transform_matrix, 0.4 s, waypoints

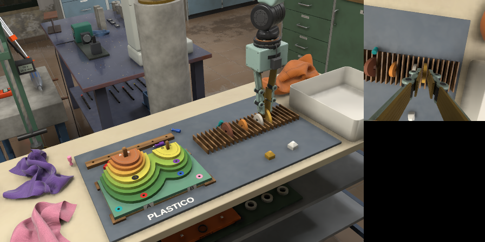R 692 -19 78, 0 0 -100, -39 -92 0, 20. Camera 116 1029 751, 59 -62 -52, -75 -65 -9
matrix: 0.922 -0.387 -0.003 0.692 -0.387 -0.922 -0.002 -0.019 -0.002 0.003 -1.000 0.078; gripper: 0.020

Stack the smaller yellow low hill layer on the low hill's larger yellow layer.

matrix: 0.926 -0.379 -0.003 0.691 -0.379 -0.926 -0.002 -0.019 -0.002 0.003 -1.000 0.079; gripper: 0.000
